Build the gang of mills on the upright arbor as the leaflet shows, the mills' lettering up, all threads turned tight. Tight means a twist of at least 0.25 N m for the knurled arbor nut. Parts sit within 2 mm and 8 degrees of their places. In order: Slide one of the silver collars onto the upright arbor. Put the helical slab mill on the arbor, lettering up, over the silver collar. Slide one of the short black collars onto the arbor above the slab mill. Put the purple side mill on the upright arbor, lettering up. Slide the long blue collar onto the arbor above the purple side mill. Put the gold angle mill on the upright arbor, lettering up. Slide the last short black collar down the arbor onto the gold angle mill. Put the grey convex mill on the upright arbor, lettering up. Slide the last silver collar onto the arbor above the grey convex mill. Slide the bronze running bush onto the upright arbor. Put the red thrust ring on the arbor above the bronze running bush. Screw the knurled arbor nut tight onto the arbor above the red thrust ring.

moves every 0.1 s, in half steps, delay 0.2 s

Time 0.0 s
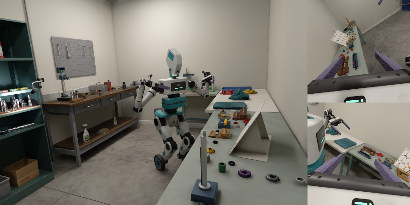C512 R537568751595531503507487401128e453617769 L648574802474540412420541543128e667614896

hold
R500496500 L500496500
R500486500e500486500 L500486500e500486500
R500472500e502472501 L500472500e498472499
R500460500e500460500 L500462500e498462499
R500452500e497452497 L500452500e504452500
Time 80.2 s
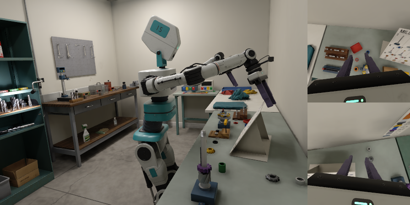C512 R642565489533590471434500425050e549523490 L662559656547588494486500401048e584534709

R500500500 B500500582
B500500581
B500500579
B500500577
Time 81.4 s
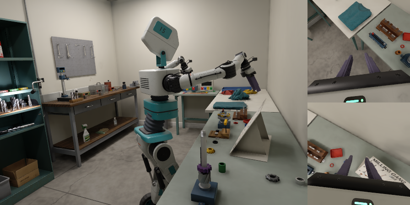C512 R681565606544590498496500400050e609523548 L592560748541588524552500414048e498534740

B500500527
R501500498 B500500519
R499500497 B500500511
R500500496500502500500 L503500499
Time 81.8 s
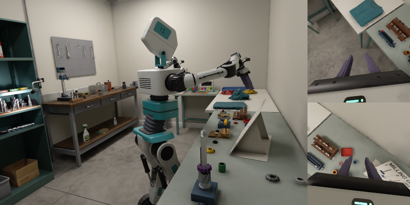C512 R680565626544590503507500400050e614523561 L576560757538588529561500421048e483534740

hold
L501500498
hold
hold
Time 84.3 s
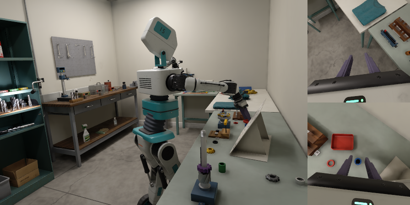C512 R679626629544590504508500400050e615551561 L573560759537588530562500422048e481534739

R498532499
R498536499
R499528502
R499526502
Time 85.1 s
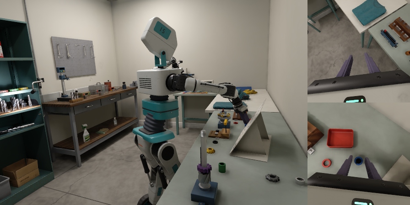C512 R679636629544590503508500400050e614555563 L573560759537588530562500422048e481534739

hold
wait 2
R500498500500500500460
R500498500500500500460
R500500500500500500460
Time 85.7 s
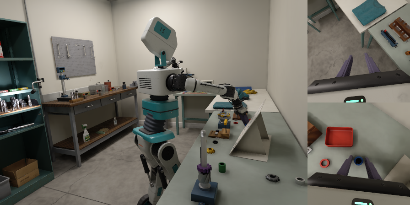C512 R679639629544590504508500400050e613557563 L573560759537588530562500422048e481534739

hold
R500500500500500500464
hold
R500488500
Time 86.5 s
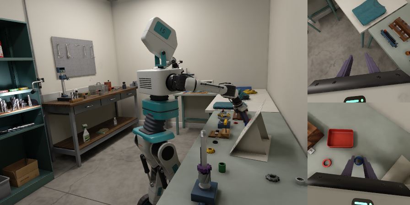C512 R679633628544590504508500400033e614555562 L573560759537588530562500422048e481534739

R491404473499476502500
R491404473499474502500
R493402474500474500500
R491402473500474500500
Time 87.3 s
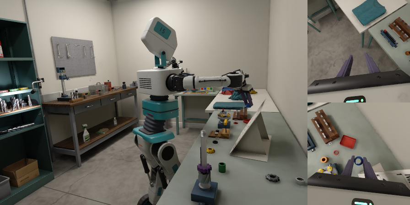C512 R675591617540590518543500410033e614537539 L573560759537588530562500422048e481534739

R491404473500476500500e491464478
R487416463500474500500e486468469
R482436446500474500500
R477462429500474500500
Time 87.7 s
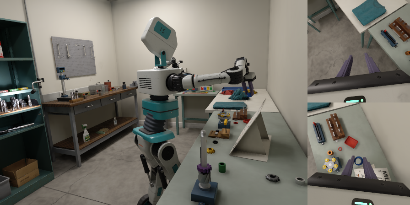C512 R673570611536590526559500420033e612530532 L573559759537588530562500422048e481534739

R476484412499474502500
R474496409499474502500
R473502411500476500500
R477502424500480500500
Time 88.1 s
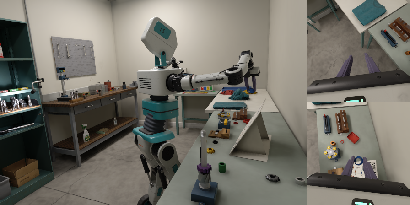C512 R668563594530590533574500433033e606529519 L573560759537588530562500422048e481534739

R484500443499484502500
R490500466499490502500
R496500485
R499500497
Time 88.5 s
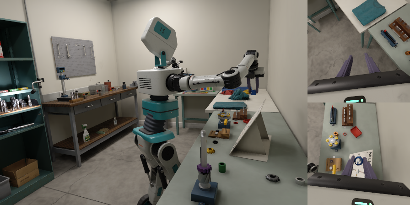C512 R663563580525590537583500444033e597532507 L573559759537588530562500422048e481534739

hold
hold
B497500500
B490500499
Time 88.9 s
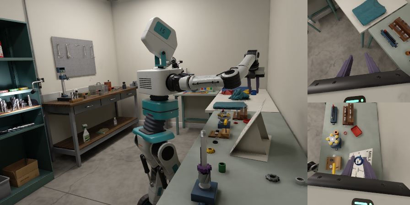C512 R663563579524590537583500445033e596532506 L573560759537588530562500422048e481534739

B479500498
B467500496
B456500495
B448500495
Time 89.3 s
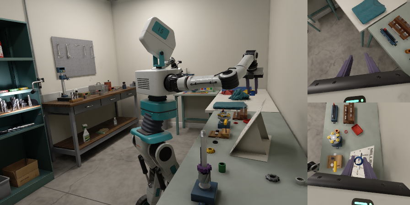C512 R658564575524590536583500444033e593532504 L569560755537588529562500422048e478534737

B442500495
B438501494
B436501493
B436500493
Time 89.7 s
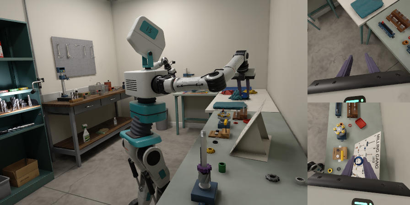C512 R637564560525590536582500443033e572532491 L551560742537588529561500421048e461534726

B438500494
B442500494
B447501495
B455501496
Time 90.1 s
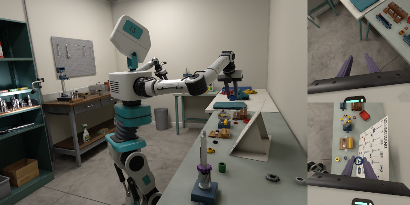C512 R611563543526590536581500441033e545532476 L529559727538588528559500419048e439534713

B464500496
B474500497
B485500498
B496500498
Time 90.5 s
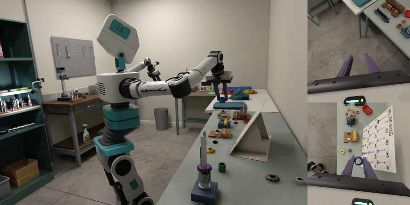C512 R594563533526590535580500440033e525532465 L514559717539588528558500419048e422534704

B501500491
B501500480
R499500497 L501500498 B500500468
R498498495 L500498496 B499500457
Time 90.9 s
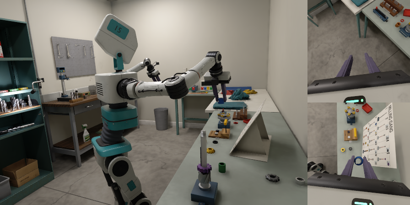C512 R592564529527590534579500439033e521532462 L516560715539588527556500417048e421534702

B499500447
R501500498 L503500499 B500500438
R499500498 B500500432
B500500428
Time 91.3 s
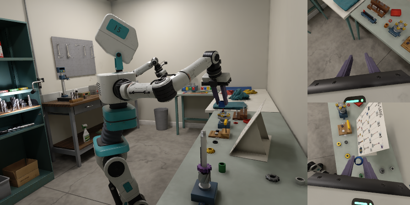C512 R585564506532590531569500428033e507532451 L536560701542588521544500410048e438534702

L500498498 B500500425
B500500424
B500500425
B500500428
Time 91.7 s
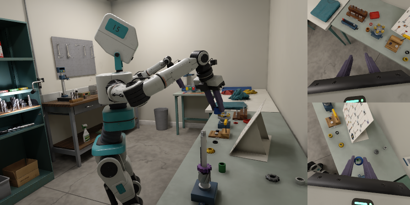C512 R567564472538590523552500414033e480532436 L564560673546588511523500403048e468534696

B500500433
B500500440
L498500502 B500500449
B500500459
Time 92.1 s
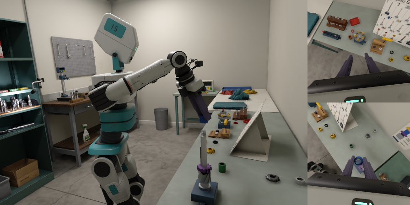C512 R544564444542590514532500405033e450532428 L583560641547588501502500400048e496534684

R501498502 B500500469
L501500502 B500500481
R503498501 B500500492
R503500503 L499500504
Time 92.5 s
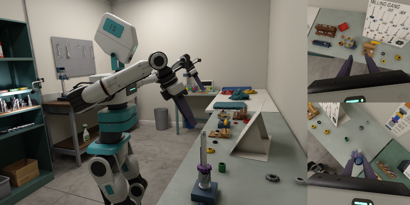C512 R529564432543590509521500402033e432532427 L591559623547588496490500401048e511534674

hold
hold
hold
R523502507
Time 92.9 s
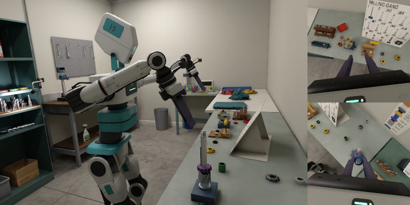C512 R529564431543590509520500402033e430532427 L591559622547588495489500401048e512534673

R549504513500498500500
R559506514
R557508513
R539514510
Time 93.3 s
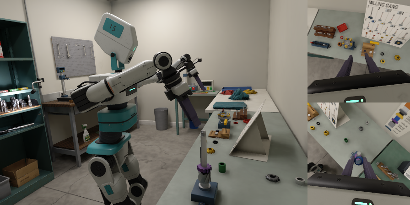C512 R535564433542590510521501402033e435531427 L591559622547588495489500401048e512534673

R521524506
R509530501
R502532499
R497532499
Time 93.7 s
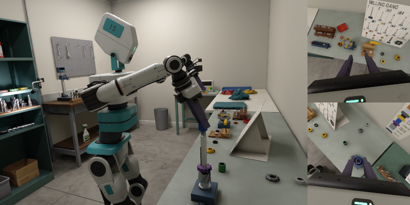C512 R543569435543590509521500402033e443532428 L591559622547588495489500401048e512534673

R500534500
R500544500
R500554500
R498552501
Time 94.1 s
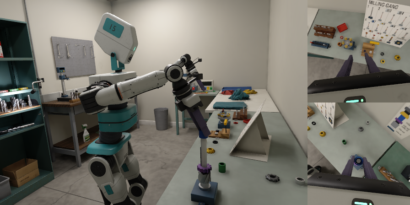C512 R543576435543590509521500402033e441534428 L591559622547588495489500401048e512534673

R498542501
R500540500
R500546500
R500556500
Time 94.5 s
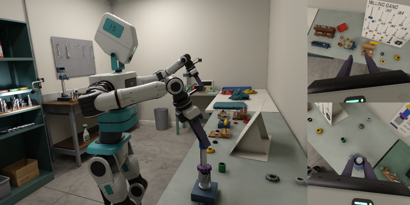C512 R543587435543590509521500402033e440537428 L591559622547588495489500401048e512534673

R500564500
R500558500
R500544500
R498530501e502498499
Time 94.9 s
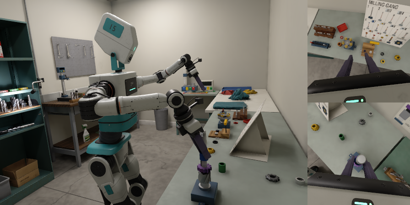C512 R543600435543590510521500402033e439540428 L591559622547588495489500401048e512534673

R500520500e500498500
R500508500
hold
hold
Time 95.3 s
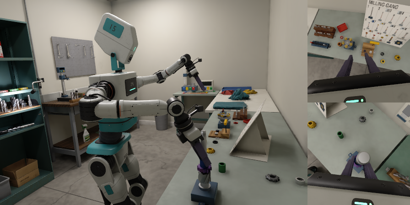C512 R543606435543590509521500402033e439541428 L591559622547588495489500401048e513534673

R498504501500498500515
hold
hold
hold
R500496500
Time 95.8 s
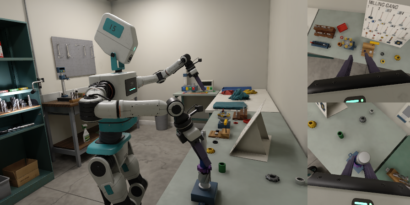C512 R543606435543590510522500402033e439542428 L591559622547588495489500401048e513534673

R500474500
R500446500
R500420500
R500404500
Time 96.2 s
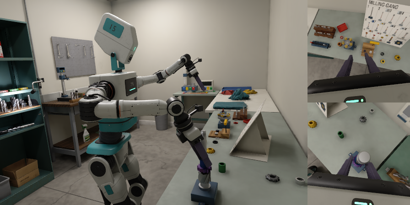C512 R543604435543590510522500402048e439541428 L591559622547588495489500401048e512534673

R502396499
R503396501501502502526
R503400508
R508412523500504500500
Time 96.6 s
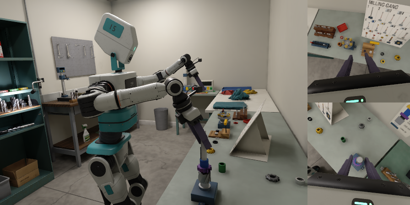C512 R543584435543590510522500402048e440537428 L591559622547588495489500401048e513534673

R520448552500510500500e530476509
R530486583499514503500e542480513
R537502597498514501500
R536502602500514500500
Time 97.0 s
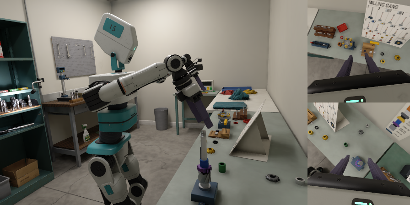C512 R545566441543590508517501402074e445531429 L591559622547588495489500401048e513534673

R536498600502516499500
R535500598500516500500
R535502598501514502500
R535502598501514502500
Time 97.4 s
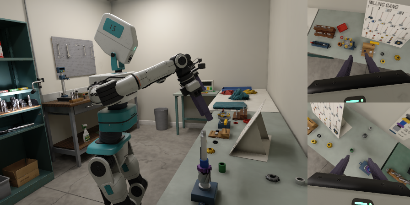C512 R553566462543590503506500400074e457529434 L591559622547588495489500401048e513534673

R535510598500516500500e567484549
R532522597500516500500e561488551
R532538588500516500500
R529554581502516499500
